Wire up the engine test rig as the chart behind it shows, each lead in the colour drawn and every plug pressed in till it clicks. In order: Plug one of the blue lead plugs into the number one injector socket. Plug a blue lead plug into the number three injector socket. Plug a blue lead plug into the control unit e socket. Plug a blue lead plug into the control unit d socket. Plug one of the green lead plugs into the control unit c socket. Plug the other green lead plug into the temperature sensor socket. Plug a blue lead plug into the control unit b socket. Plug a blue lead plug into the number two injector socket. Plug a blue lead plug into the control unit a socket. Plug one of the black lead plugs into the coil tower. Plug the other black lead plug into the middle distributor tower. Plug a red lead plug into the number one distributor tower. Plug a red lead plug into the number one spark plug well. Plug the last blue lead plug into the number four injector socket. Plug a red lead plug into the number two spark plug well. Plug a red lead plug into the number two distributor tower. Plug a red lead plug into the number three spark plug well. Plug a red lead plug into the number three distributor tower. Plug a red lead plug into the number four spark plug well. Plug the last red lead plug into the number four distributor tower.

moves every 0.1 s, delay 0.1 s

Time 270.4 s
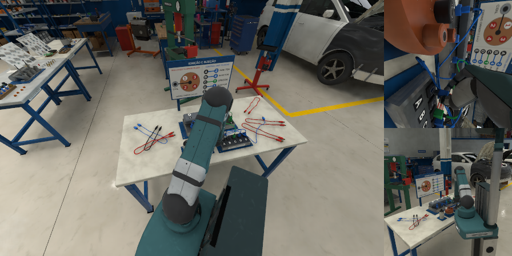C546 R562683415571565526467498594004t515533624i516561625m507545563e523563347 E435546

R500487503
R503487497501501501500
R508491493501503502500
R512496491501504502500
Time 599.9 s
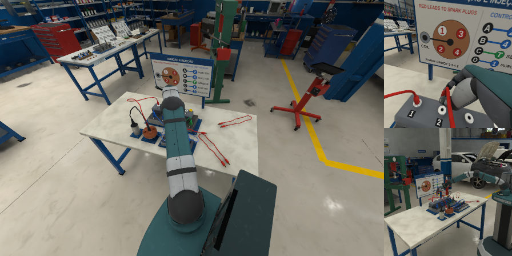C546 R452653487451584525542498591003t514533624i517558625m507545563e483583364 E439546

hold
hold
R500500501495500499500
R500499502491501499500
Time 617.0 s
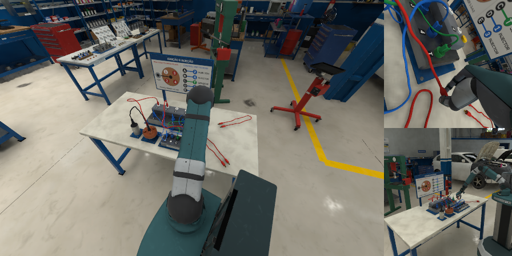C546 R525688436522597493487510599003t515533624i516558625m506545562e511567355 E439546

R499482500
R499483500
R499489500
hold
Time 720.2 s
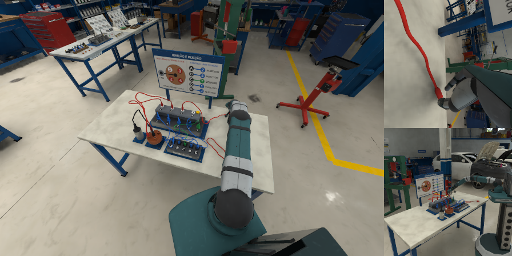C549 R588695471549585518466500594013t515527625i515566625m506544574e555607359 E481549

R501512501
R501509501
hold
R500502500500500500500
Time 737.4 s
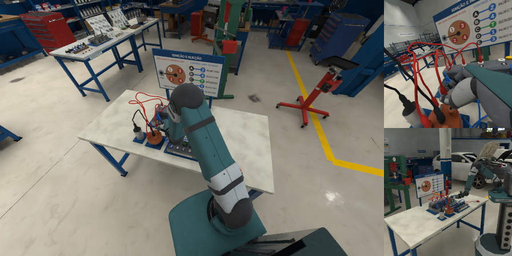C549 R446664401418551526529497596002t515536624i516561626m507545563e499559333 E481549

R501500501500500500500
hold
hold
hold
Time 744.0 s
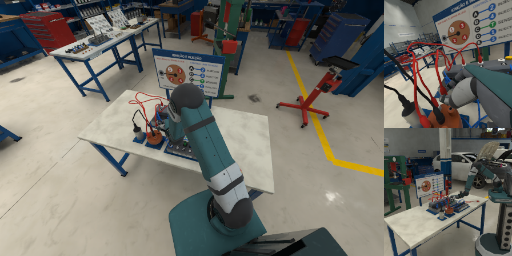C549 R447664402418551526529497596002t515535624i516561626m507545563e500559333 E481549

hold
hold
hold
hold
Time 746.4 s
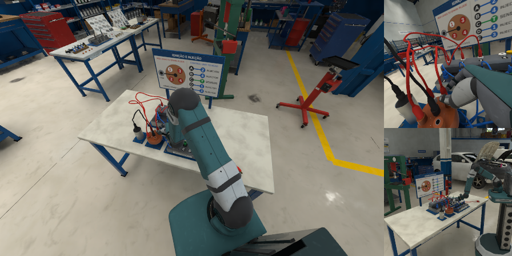C549 R446673402421557524526496596002t515536624i515560626m507545563e497564336 E481549

R499498501496495486500t500507498i501492497
R499498501496495486500t500505498i501493498m500500501
R499498501496494487500i501493498m500500502
R499498501496494487500i501494499
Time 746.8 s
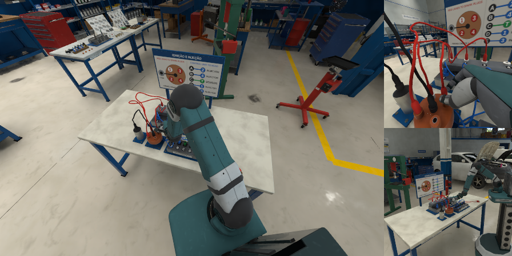C549 R446673402432572515518497598003t515535624i516561626m507545563e499559333 E481549

R499498501497493488500t500505499m500499502
R499498500498495492500
Rm500500502
R500500500
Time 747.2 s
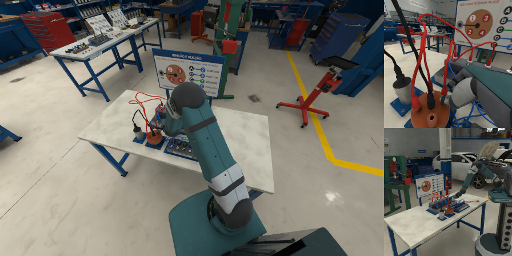C549 R446672402440580508511498599003t515535624i516561626m507544565e500557331 E481549

R500500500500500500500m500500501
hold
Rt500507498i501492497m500500501
Rt501511497i502488496m499500500
Rt501515495i502484494m500500499
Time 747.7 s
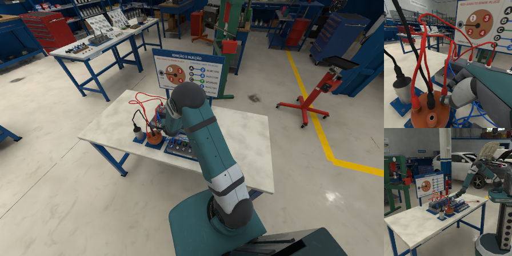C549 R446672402440580508511498599002t515535624i516560626m506544567e500557331 E481549

R500502500m500500497
R501505500
R501507499t502516494i503483494m500501498
R501508499t502520493i504480493
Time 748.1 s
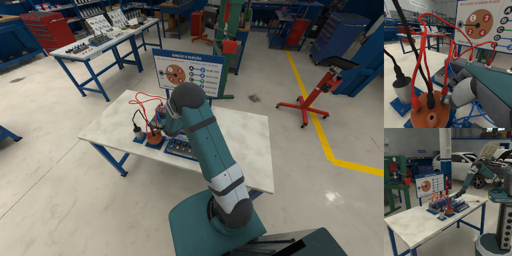C549 R446674402440580509511498599002t515536624i516560625m507544564e500557332 E481549

R500508499t502522491i504477491
R501508499t502525489i504474488m500500499
R500510499t502527488i504471486
R501511499t503529486i506468484
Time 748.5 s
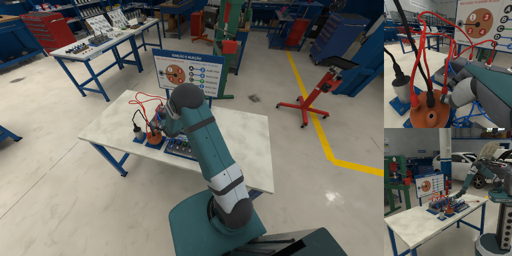C549 R446675402440579509511497599001t516537624i516560626m507545563e499559333 E481549

R501512499
R501511498t502529486
R501511498
hold
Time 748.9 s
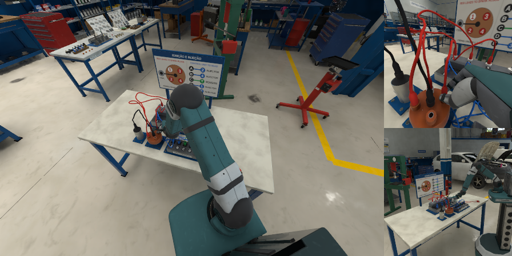C549 R446676402440579510511497599001t517537624i516560625m507545563e499559334 E481549

hold
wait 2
R500505499499500499500t501516494i503483494
R500500500500500500500t500501500i500499500
R500500500t500498500i499502500
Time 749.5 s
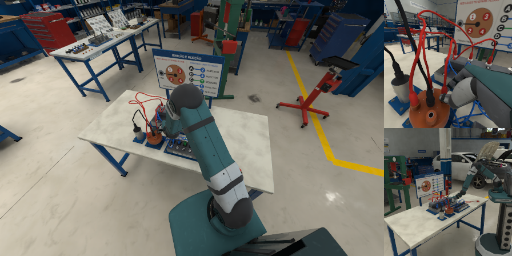C549 R446676402440579510511497599001t517537624i516561626m507545563e499559333 E481549

R500500500t500496500i499504500
Rt500496499i500504499
R500499500t500497500
R502495500t499497500i500501500m500500502
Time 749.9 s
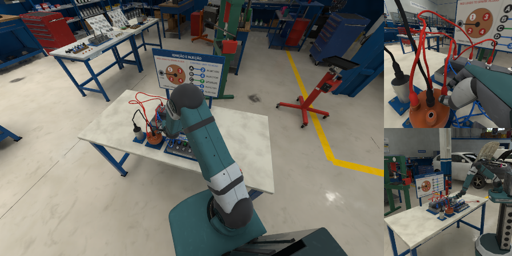C549 R447675402440579510511497599008t517532624i516565625m507545563e499559333 E481549

R505490500500501500500m500498507
R506487499t499498500i500499500m500499508
R506486499500501500500t499498501m500499507
R508483498500501500500m500500505
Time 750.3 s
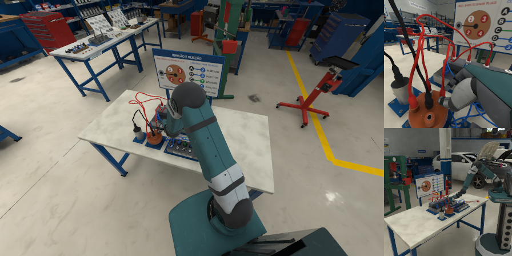C549 R448672402440579510512497599009t516530624i515566626m507543568e501556331 E481549

R511478497500502500500m500500502
R513474496t499500500m500500502
R513473496500502500500
R513474496
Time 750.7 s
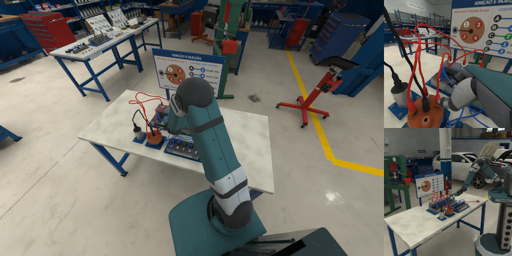C549 R453662400440579512514496599010t515529625i516565625m507543573e507548324 E481549

R512476497500502500500
R508485498
hold
hold
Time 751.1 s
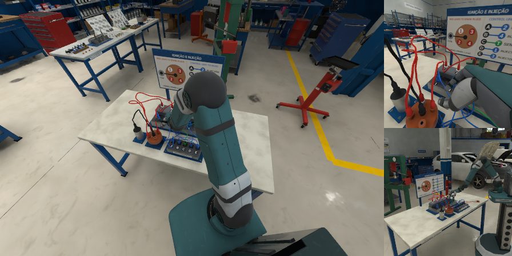C549 R457654399440579513517496599010t515529625i516565625m507543574e510543320 E481549

hold
R527497504500504498500t500499500i500501500
R554494508500508497500
R569492510500511497500t500499500
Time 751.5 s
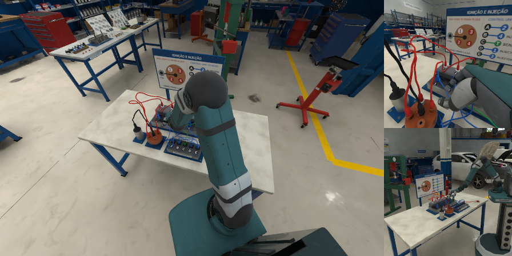C549 R464654400442580515520496598011t515528625i516566625m507543574e515542318 E481549

R569494509499512496500
R569496506499512496500
R571498503499512496500
R572499499499512496500
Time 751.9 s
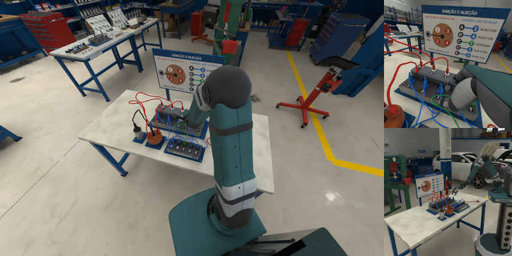C549 R487652403448582522533496594012t515528625i516566625m507543574e522539316 E481549

R572500497499512495500
R572502495498512495500
R572504492498513496500
R572504489498513496500
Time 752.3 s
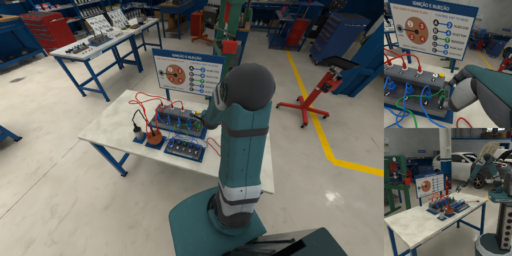C549 R519652402458586529550495586012t515528625i516566625m507543574e533536312 E481549

R571504486498513496500
R571504484498513496500
R571505482497514496500
R571504481497514496500
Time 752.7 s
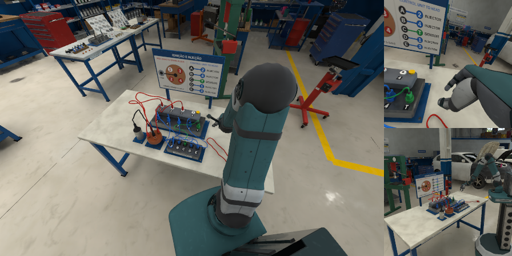C549 R546654396467588534565495576012t515528625i516566625m507543574e540535309 E481549

R571504479497513496500
R570506477496513496500
R569508475496513497500
R567509471496514497500
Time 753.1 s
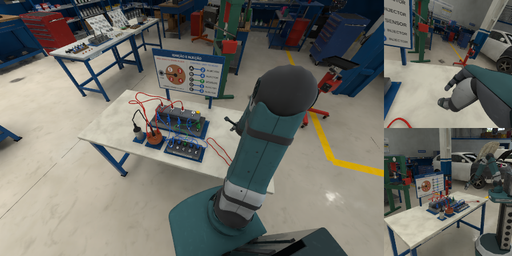C549 R573656388478591534577495563012t515528625i516566625m507543574e548535308 E481549

R566510468496513497500
R564510464496513497500
R562511461496513497500
R558512456496513498500
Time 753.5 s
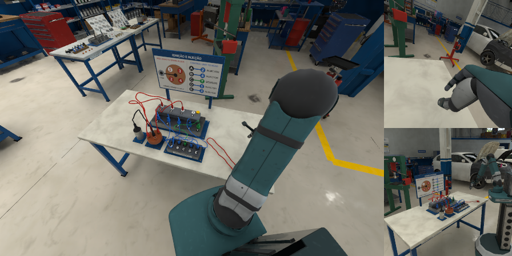C549 R598660375487593533588496548012t515528625i516566625m507543574e557537306 E481549

R555512452496513498500
R552512448496514498500
R549512445496514499500
R545511442495513499500
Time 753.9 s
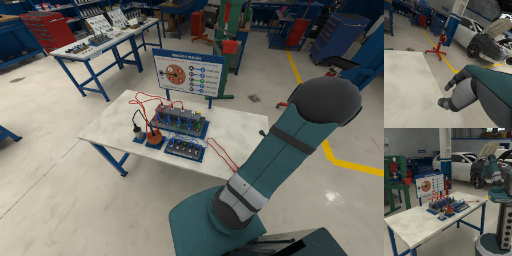C549 R617664359493595530594496534012t515528625i516566625m507543574e564538304 E481549

R541511440495513499500
R537512437495513499500
R533512435496513500500
R528512433496513500500
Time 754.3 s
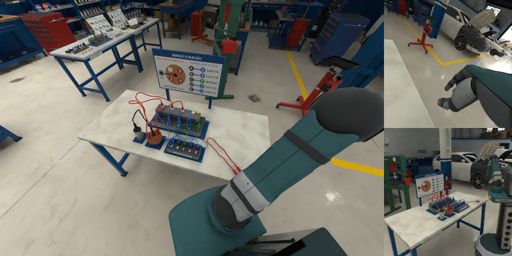C549 R633669337498597525599497517012t515528625i516566625m507543574e572540297 E481549

R524512431496513500500
R519512429495513501500
R516512428495513501500
R512512428496513501500
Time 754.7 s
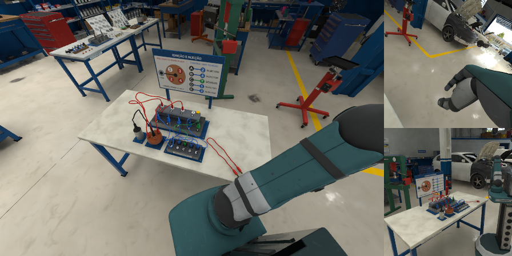C549 R643674307501598519600499496012t515528625i516566625m507543574e580543286 E481549

R507512432496513501500
R504508454497508501500
R502503479
R500500493
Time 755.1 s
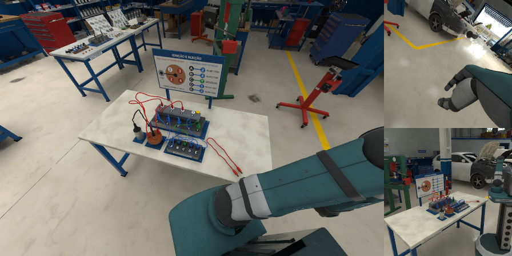C549 R646678286502599515598500483012t515528625i516566625m507543574e583545279 E481549

hold
hold
B494500505
B485500515
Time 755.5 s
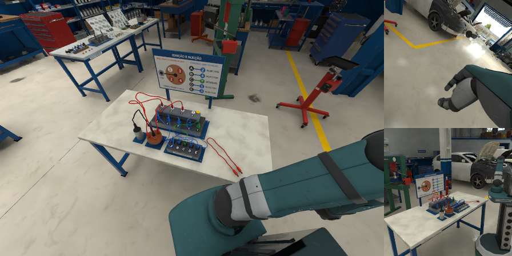C549 R646678285503599515598500482012t515528625i516566625m507543574e583544278 E481549

B473499528
R501500499 B462499540
B452498549
B444497556
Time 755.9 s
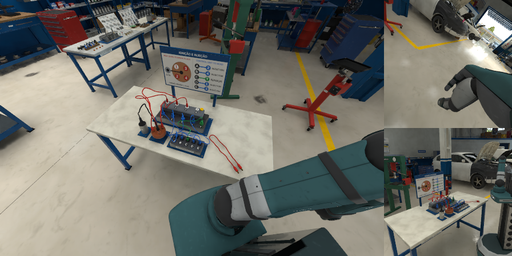C549 R646678285503599515598500482012t515528625i516566625m507543574e584545276 E481549

R500501500 B438496564
B432496568
R500500500 B430496570
B429495571
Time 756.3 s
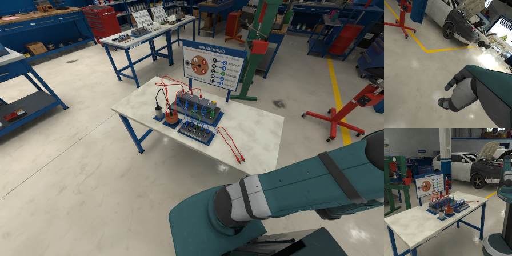C549 R646678285503599515598500482012t515528625i516566625m507543574e584545278 E481549

B430495572
B432496567
B438496560
B445497555
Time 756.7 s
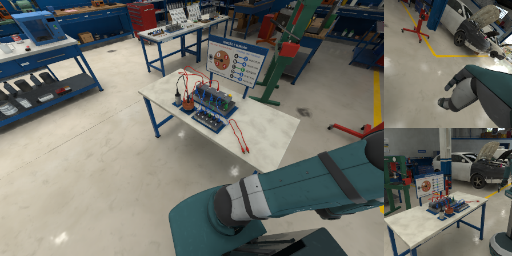C549 R646678285503599515598500482012t515528625i516566625m507543574e583544278 E481549

B454498547
B464498536
B475499526
R500500501 B486499513
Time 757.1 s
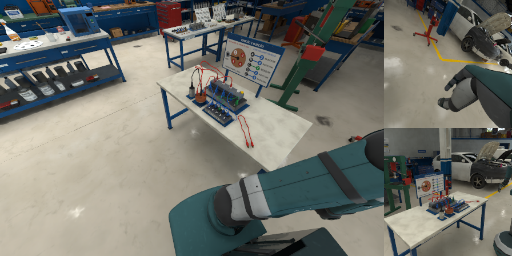C549 R645678285502599515598500482012t515528625i516566625m507543574e583545278 E481549

R500500500 B497499503
B508499501
B519499501
B529500503
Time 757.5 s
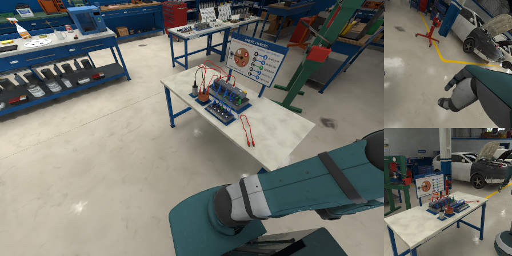C549 R646678285502599515598500482012t515528625i516566625m507543574e583545280 E481549

B537500504
B545500504
B553500502
B561500502
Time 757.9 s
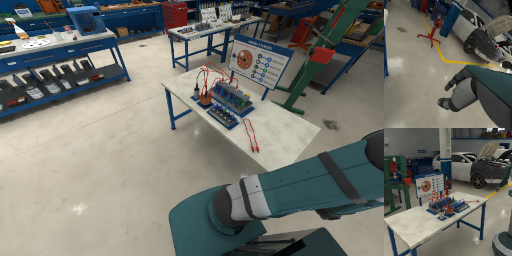C549 R646678285502599515598500482012t515528625i516566625m507543574e582545281 E481549

B566500501
B569500501
B572500501
B574500500
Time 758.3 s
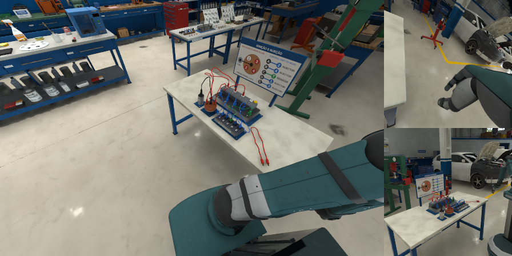C549 R646678285503599515598500482012t515528625i516566625m507543574e582545282 E481549

B574500500
B572500500
B570500500
B565500500
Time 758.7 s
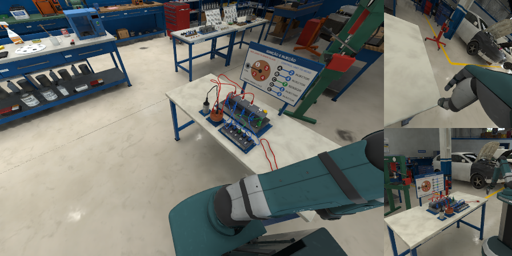C549 R646678285503599515598500482012t515528625i516566625m507543574e583545278 E481549

B561500500
B554500500
B546500500
B537500500
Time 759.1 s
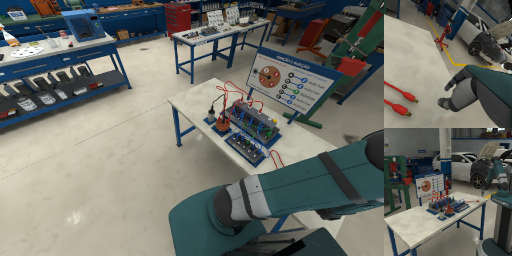C549 R646678285503599515598500482012t515528625i516566625m507543574e583545280 E481549

B528500500
B519500500
B509500500
hold
